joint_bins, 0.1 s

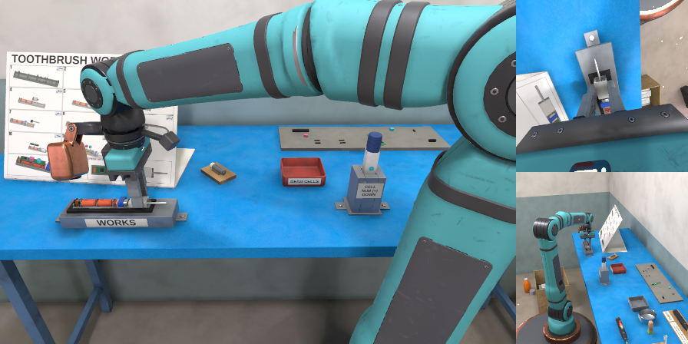R joints -59 -10 116 0 74 -33, 310 408 53, 0 0 -100, -100 -2 0, 21. Camera -250 168 460, 85 1 -53, 1 -100 0

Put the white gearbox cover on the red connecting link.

128 128 128 128 128 128 83
